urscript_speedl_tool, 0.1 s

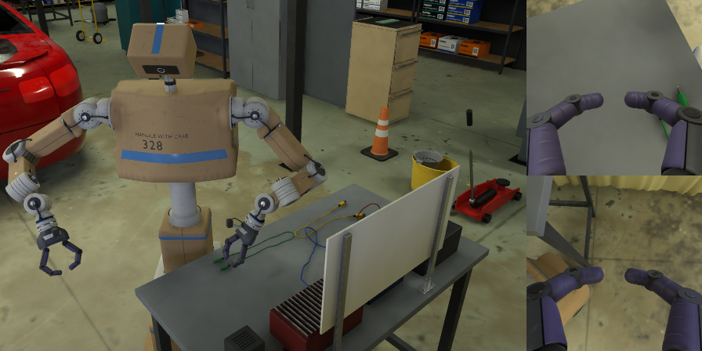R -623 953 1126, 39 79 -47, -77 0 -64, 22, tips 0 -19 130, 0 19 131. L -125 964 1187, -56 78 -27, -40 3 92, 22, tips 0 19 130, 0 -19 131. Base. Camera 1054, 0 48 88, 100 1 0

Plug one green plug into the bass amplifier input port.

speedl(in_tool([-0.002, 0.004, 0.000, 0.00, 0.00, 0.00]), a=5) # right
rq_move(211) # right
set_thumb([0.000, 0.000, 0.000]) # right
set_index([0.000, 0.000, 0.000]) # right
speedl(in_tool([0.080, 0.057, 0.061, -0.08, -0.01, 0.11]), a=5) # left
rq_move(211) # left
set_thumb([0.000, 0.000, 0.000]) # left
set_index([0.000, 0.000, 0.000]) # left
set_base([0.000, 0.000, 0.00])
